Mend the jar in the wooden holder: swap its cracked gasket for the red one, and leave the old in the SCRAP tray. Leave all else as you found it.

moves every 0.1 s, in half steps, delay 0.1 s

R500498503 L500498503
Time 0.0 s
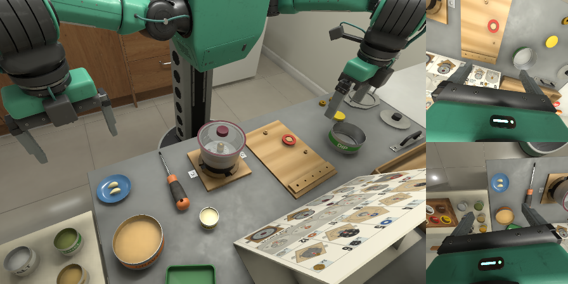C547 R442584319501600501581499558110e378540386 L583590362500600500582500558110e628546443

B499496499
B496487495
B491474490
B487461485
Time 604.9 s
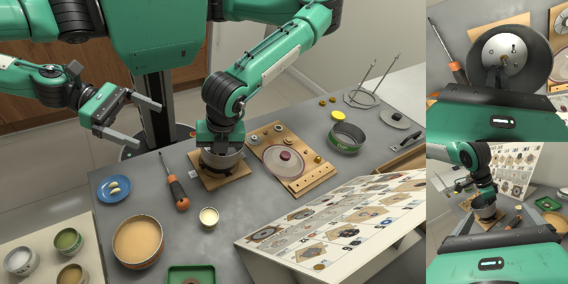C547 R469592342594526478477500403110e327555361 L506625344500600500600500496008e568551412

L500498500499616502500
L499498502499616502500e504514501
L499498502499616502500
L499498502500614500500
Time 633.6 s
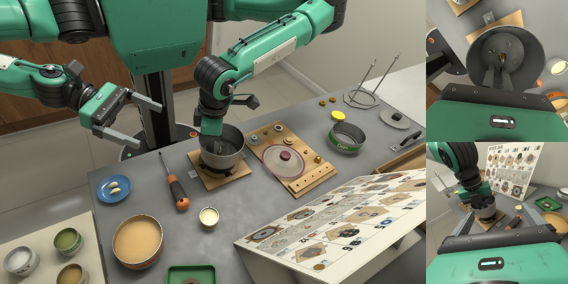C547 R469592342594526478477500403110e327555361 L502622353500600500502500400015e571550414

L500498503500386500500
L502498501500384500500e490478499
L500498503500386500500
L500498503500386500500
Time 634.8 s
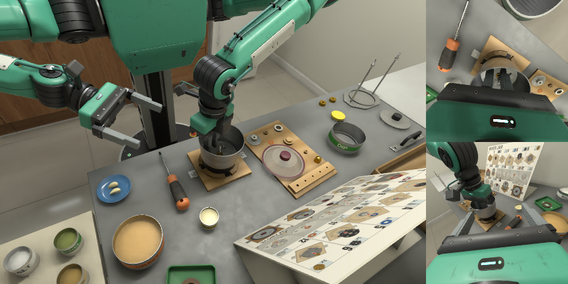C547 R469592342594526478477500403110e327555361 L502622353500600500557500582015e565535415

L500500503499394502500
L497508503499432502500e485486496
L497518503500474500500
L497514503
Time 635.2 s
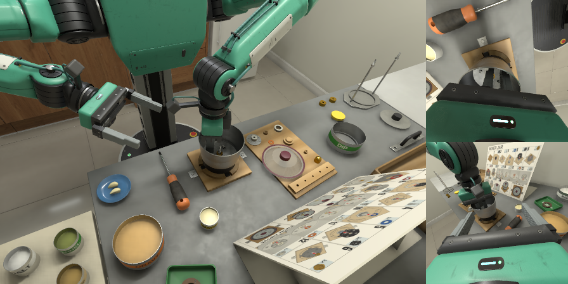C547 R469592342594526478477500403110e327554361 L502624354500600500499500600015e561530415

hold
hold
L502498504500500500485
hold
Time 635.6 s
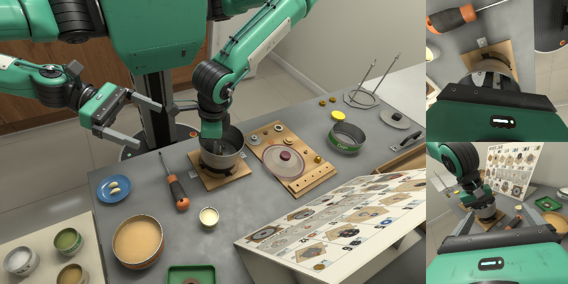C547 R469592342594526478477500403110e327554360 L501625354500600500499500600015e561530414

hold
hold
L502498501500524500500
L502498501500570500500
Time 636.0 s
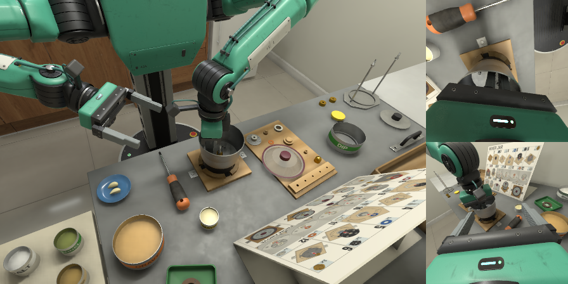C547 R469592342594526478477500403110e327554360 L501625354500600500501500600008e561530414

L502498501499602502500e518532497
L500498503499612502500
L500498503498614499500e515530497
L500498503498614499500
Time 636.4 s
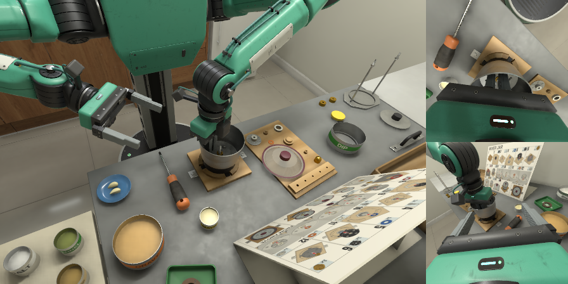C547 R469592342594526478477500403110e327554361 L501625354500600500567500574008e564536414

L500498503500614500500e514532496
L502500501500616500500e511528496
L502500501498616499500
L500498503498614499500e507522498
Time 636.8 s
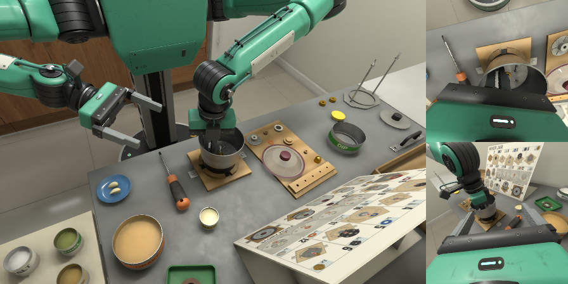C547 R469592342594526478477500403110e327554360 L501625354499600501600501500008e568542414

L502500501497614500500
L503498503497616500500e507522498
L504500501497616497500
L504500501497616497500e503516497
